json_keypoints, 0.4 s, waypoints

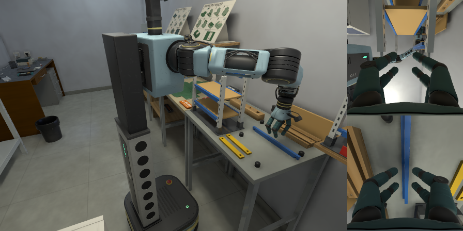R 489 -372 845, 0 0 -100, -99 16 0, 28, tips 19 -22 131, 19 22 131, -19 22 131, -19 -22 131. L 447 178 1127, -17 -92 -35, 98 -18 0, 30, tips 18 23 131, 19 -24 131, -19 -23 131, -19 23 131. Base. Camera -310 -765 1350, 44 77 -47, 86 -51 -3
{"right": {"points": [489.1, -372.4, 965.0, 512.5, -376.1, 844.9, 465.3, -368.5, 845.0], "thumb": [18.8, -21.9, 131.3], "index": [18.6, 22.0, 131.5], "middle": [-18.6, 22.3, 131.5], "ring": [-18.6, -22.0, 131.0]}, "left": {"points": [467.4, 288.2, 1168.9, 471.9, 173.1, 1127.0, 422.7, 182.0, 1127.2], "thumb": [18.3, 22.6, 131.4], "index": [18.6, -23.6, 131.1], "middle": [-18.6, -22.9, 130.8], "ring": [-18.6, 23.2, 130.8]}, "base": [0.0, 0.0, 0.000]}

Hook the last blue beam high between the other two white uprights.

{"right": {"points": [488.9, -370.8, 914.8, 512.3, -375.0, 794.8, 465.5, -366.6, 794.7], "thumb": [18.8, -22.1, 131.3], "index": [18.6, 22.1, 131.5], "ring": [-18.6, -21.5, 131.3]}, "left": {"points": [467.2, 288.4, 1168.9, 471.7, 173.3, 1127.0, 422.3, 182.2, 1127.2], "index": [18.6, -23.5, 131.0], "middle": [-18.6, -22.8, 130.9], "ring": [-18.6, 23.7, 130.8]}}
